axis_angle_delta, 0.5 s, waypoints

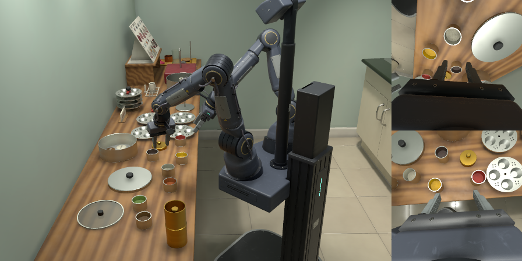R 390 82 146, 43 38 -82, 65 -76 0, 80. L 378 322 151, 27 -14 -95, 44 90 0, 45. Base. Camera -790 1336 949, 62 -66 -43, -74 -67 -3

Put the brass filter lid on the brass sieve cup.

right position: 0.0 0.0 0.0
left position: 14.1 -10.0 -4.5; rotation: -0.02 -0.03 -1.00 33.2
base: 0.0 0.0 0.0
